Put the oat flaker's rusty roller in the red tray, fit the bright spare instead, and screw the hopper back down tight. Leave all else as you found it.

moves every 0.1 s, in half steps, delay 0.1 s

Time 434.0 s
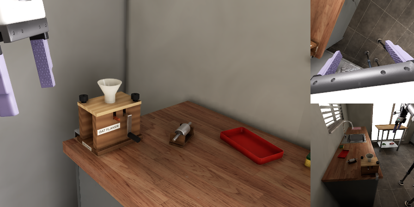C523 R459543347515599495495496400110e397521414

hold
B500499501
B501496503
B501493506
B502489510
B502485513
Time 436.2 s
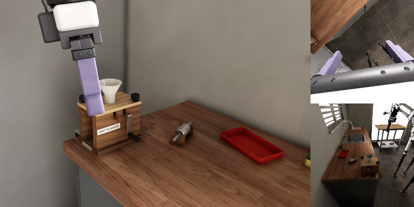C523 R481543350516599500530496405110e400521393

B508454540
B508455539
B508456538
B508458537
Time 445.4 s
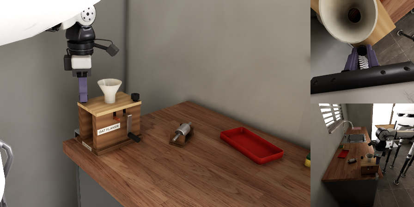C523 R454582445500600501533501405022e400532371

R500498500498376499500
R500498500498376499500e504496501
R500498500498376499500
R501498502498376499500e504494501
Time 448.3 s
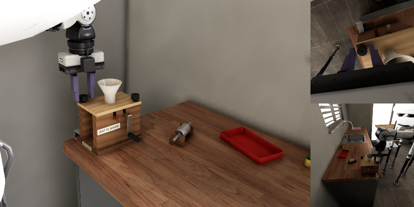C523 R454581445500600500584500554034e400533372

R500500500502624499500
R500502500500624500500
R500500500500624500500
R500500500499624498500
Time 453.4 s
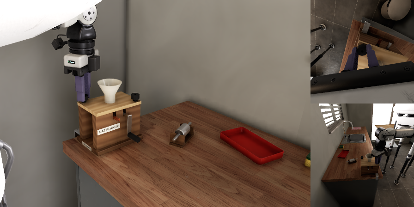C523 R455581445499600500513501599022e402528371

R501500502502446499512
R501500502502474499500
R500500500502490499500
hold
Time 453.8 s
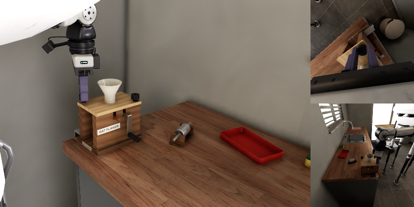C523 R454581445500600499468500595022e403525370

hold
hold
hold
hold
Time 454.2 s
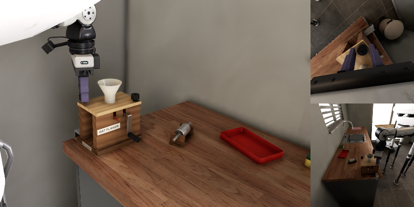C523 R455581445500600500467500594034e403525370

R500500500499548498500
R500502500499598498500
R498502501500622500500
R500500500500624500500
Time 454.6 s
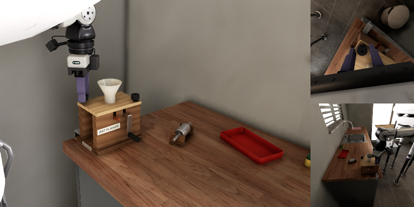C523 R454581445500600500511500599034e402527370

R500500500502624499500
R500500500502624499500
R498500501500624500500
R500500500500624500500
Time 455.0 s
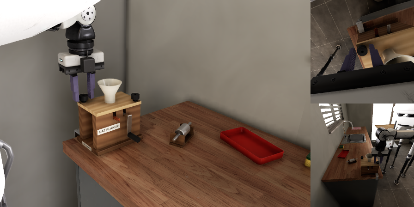C523 R454581445500600500584500554034e400532372

R500502500499624498500
R500500500499624498500
R500500500500624500500
R500500500502624499500
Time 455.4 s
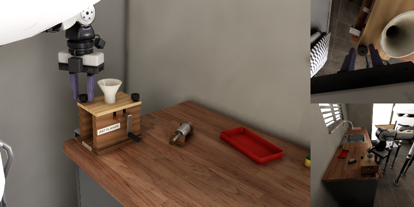C523 R454581445500600500595500468034e400536373

R500500500502624499500
R500500500500622500500
R500500500500624500500
R500500500499624498500e501506502
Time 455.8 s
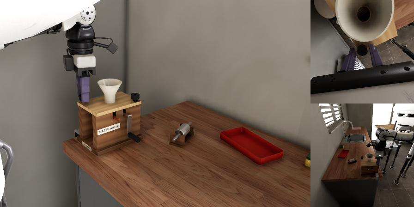C523 R455581445500600500535500406034e400539374

R500500500499624498500e502496501
R500500500500624500500
R500500500500624500500
R500502500500624500500
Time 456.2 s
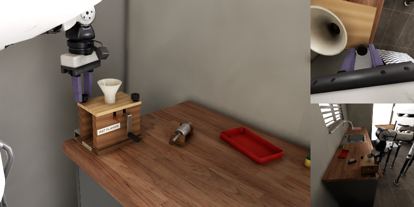C523 R454581445500600500449500414034e400540374

R500500500502624499500e499492498
R502500499501624498500e501482498
R500498500500624500500
R500500500500618500500
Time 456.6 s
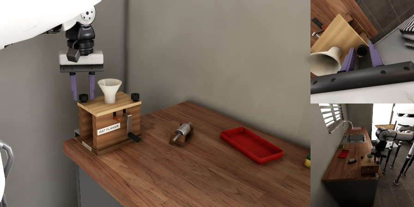C523 R455581445500600500401500486034e400539374

R500502500500588500500
R500500500500554500466
R500498500500526500500
R500500500500510500500
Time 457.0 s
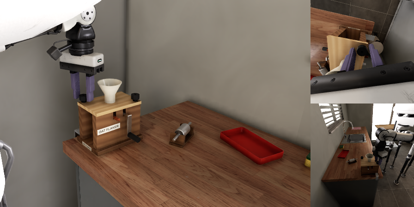C523 R455581445500600500409500541034e400541374

hold
hold
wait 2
R500500500500450500500
R500500500500402500500
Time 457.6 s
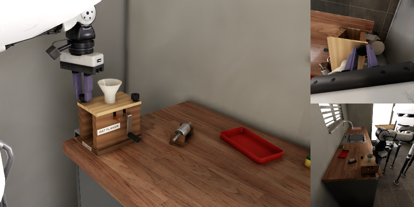C523 R455581445500600500410500543022e400541374

R500500500500378500500
R500500500500376500500
R500500500499376502500
R500500500499376502500
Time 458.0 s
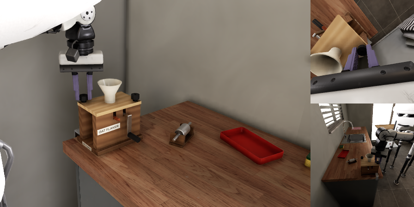C523 R455581445500600500406500466022e400538373

R500500500498376501500
R500500500498376501500
R500500500498376501500
R500500500498376501500
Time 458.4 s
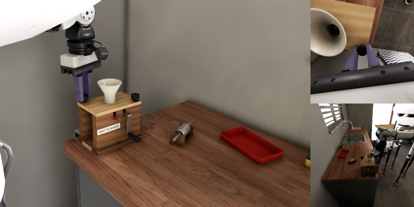C523 R455581445500600501467501406022e400535372

R500500500496376501500
R500500500496376501500
R500500500496376501500
R500500500498376499500
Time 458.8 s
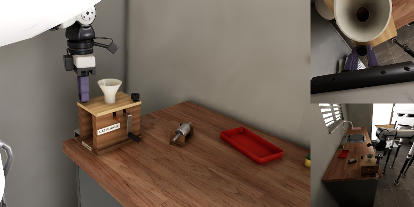C523 R454581445500600501553501415022e401530371

R500500500498376499500e503500503
R500500500498376499500
R501500502498376499500e505496503
R500500500498376499500e501506504
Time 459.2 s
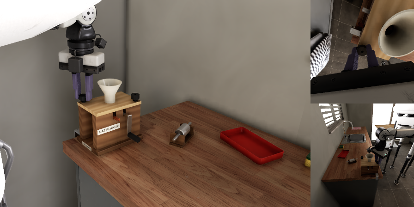C523 R454581445499600501599501488022e401528370

R500500500498376499500
R500500500498376499500e502500501
R500500500499376498500e499508502
R501500502499376498500
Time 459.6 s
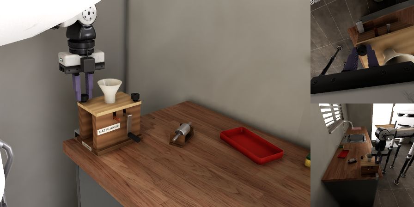C523 R454581445499600501572500570022e402527371

R501500502499376498500e499506502
R501500502499382498500e496506501
R501500502499410498500
R501500502499444498512
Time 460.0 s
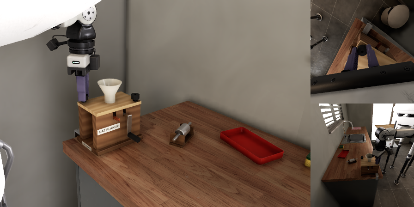C523 R454581445499600500492500600022e402528371

R501500502499474498500
R501500502499490498500
hold
hold
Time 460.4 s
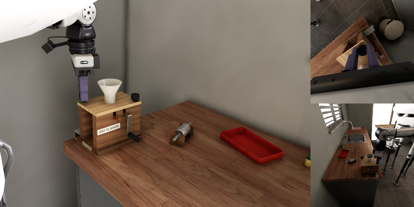C523 R454581445499600500466500594022e402527371

hold
hold
hold
hold
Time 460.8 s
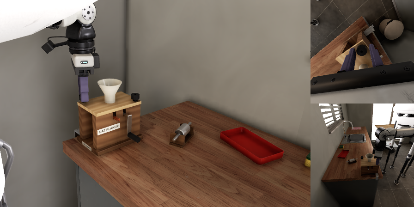C523 R454581445500600500466500594034e402527371

R499500498502550499500
R499500498502600499500
R500500500500622500500
R501500502500624500500
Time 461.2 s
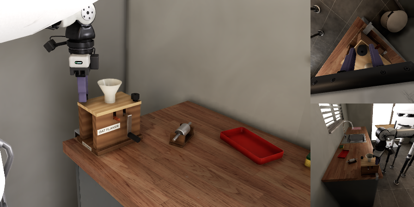C523 R454581445500600500500500600034e401529371

R500500500500624500500
R500500500502624499500
R500500500501624498500
R500500500499624498500
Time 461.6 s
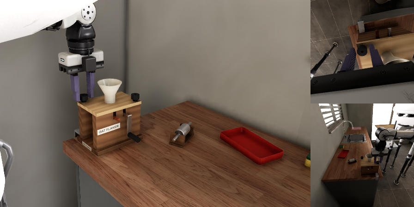C523 R455581445500600500578500563034e400533372

R500500500500624500500
R500500500500624500500
R500500500502624499500
R500502500500624500500
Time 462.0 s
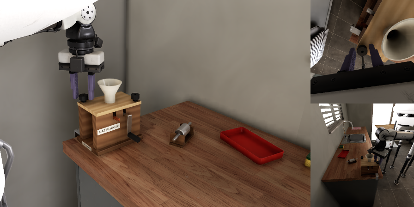C523 R455581445500600500598500479034e400537373

R500500500500624500500
R500500500499624498500
R500500500499624498500e499498498
R500500500502624499500
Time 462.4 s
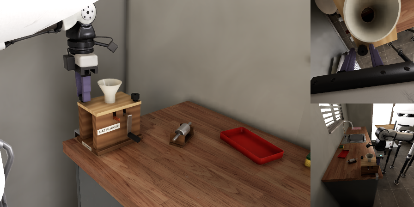C523 R455581445500600500545500411034e400540374

R500498500502624499500
R499502498500624500500
R500500500500622500500e502496501
R500500500500624500500e501484496
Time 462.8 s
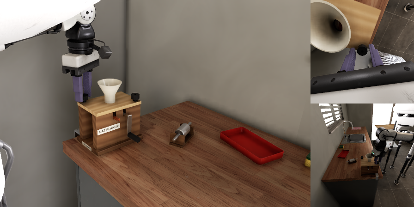C523 R454581445500600500458500409034e400541374

R500498500500624500500
R500500500499624498500
R500502500499624498500
R500502500500618500500
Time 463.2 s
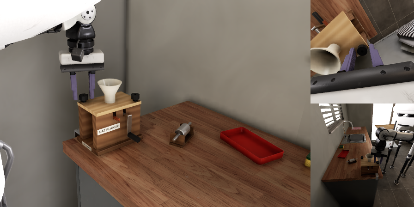C523 R455581445500600500403500475034e400540374

R500500500500588500500
R500500500500554500466
R500500500500526500500
R500500500500510500500
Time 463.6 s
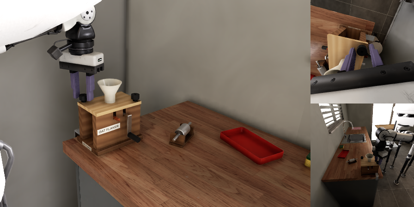C523 R454581445500600500408500538034e400542375

hold
hold
hold
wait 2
R500500500500450500500
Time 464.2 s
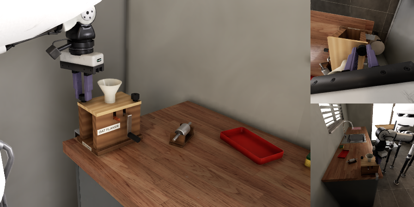C523 R455581445500600500410500543022e400542375

R500500500500402500500
R500500500501378502500
R498500501501376502500
R498500501499376502500
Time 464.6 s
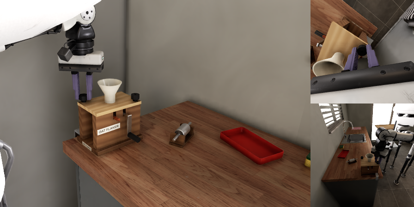C523 R455581445500600500401500488022e400540374

R498500501499376502500
R500500500499376502500
R500500500499376502500
R500498500498376501500
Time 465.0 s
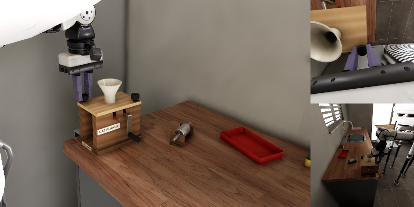C523 R455581445501600501447501415022e400537373

R500498500498376501500
R500498500498376501500
R500498500496376501500
R500498500496376501500
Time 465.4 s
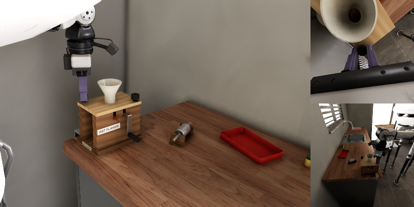C523 R455581445500600501533501406022e400533372

R500498500498376499500
R500498500498376499500
R500498500498376499500
R501498502498376499500e505498503
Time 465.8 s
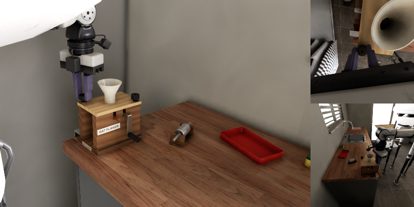C523 R454581445499600501594501466022e401528371

R501498502498376499500
R501498502498376499500e499510504
R500498500498376499500e499508502
R500498500499376498500
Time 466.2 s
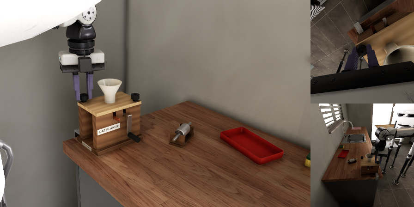C523 R454581445499600500585500552022e402527371

R500498500499376498500e501502502
R501498502499376498500
R501498502499382498500e502496499
R501498502499412498500
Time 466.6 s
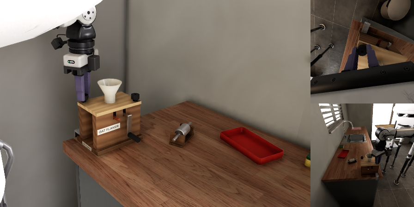C523 R454581445499600500513500599022e402527371

R501498502500446500512
R501498502500474500500
R501498502499490498500
hold
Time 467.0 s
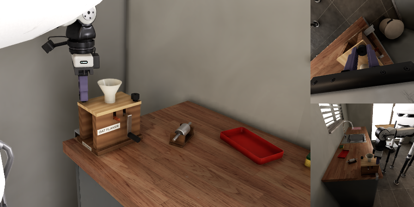C523 R454581445500600500467500595029e402526370

R502500499500500500500
hold
hold
hold
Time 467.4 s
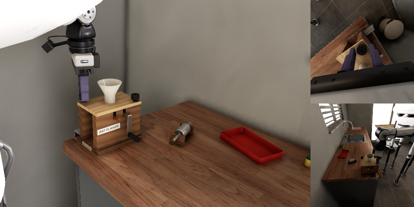C523 R455581445500600500466500594034e403526370

hold
R499500498500546500500
R499500498500594500500
R498502501500616500500
R498502501499616498500
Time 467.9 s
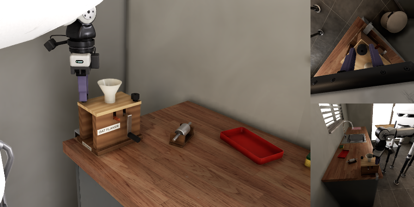C523 R455581445500600500498500600034e402527371

R500500500499616498500
R500500500502616499500
R500500500502616499500
R500500500500618500500
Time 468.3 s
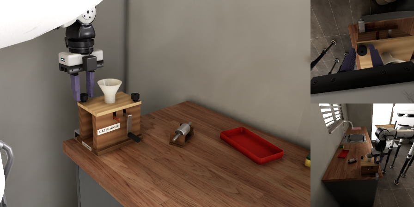C523 R455581445500600500580500561034e401533372

R500500500500618500500
R500500500499616498500
R499502498499616498500
R500500500502616499500
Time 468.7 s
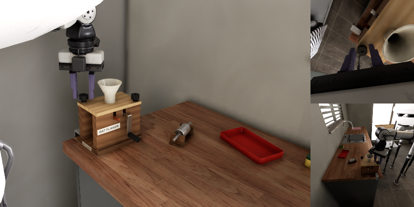C523 R454581445500600500600500491034e400536373

R500500500502616499500
R500500500500616500500
R500500500500618500500
R500500500500618500500
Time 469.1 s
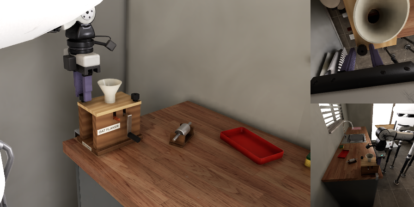C523 R454581445500600500560500420034e400539374

R500500500499616498500e499492496
R501500502499610498500
R500500500500584500500
R500502500500554500466
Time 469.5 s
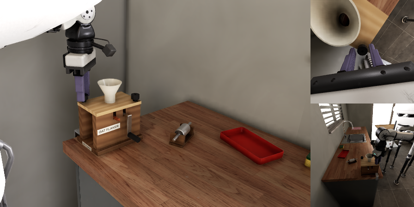C523 R454581445500600500482500402034e400539374

R500500500500526500500
R500500500500510500500
hold
R500500500
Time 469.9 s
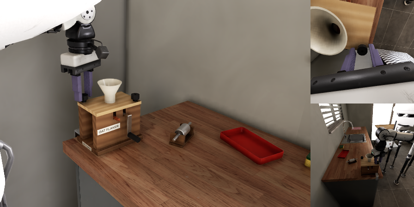C523 R454581445500600500457500410028e400540374

hold
hold
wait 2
R500500500500454500500
R500500500500406500500
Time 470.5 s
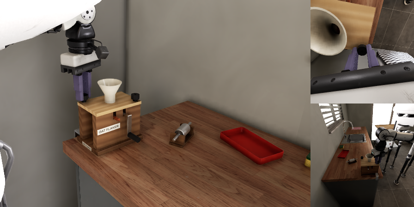C523 R454581445500600500460500409022e400540374

R500498500500384500500
R500498500501384502500
R501498502499384502500
R501498502498384501500
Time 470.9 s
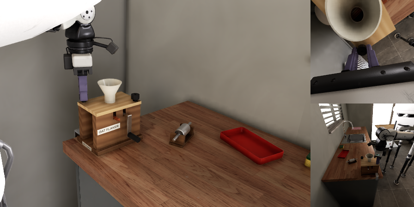C523 R454581445500600500539500408022e400537373

R501498502498382501500
R501498502499382502500
R501498502498384501500
R501496502498384501500
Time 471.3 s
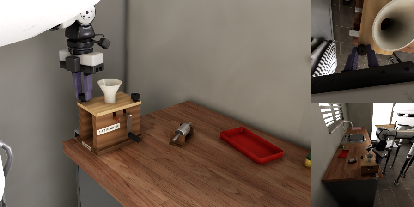C523 R454581444500600501595500468022e400533372

R501496502498382501500
R501496502498382501500
R501496502498384501500
R501496502498384501500e506500505
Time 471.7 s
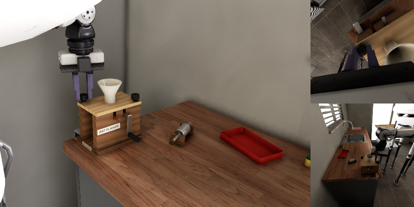C523 R454581444500600501587499549022e401528370

R501496502498382501500
R501496502498382501500e505500503
R501496502498384499500e502508506
R498496501498388499500
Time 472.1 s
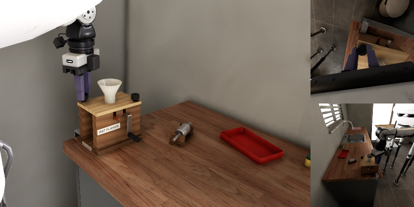C523 R455580445500600501521499598022e401527370

R498500501498414501500
R500498500501446502500
R500500500500474500500
hold
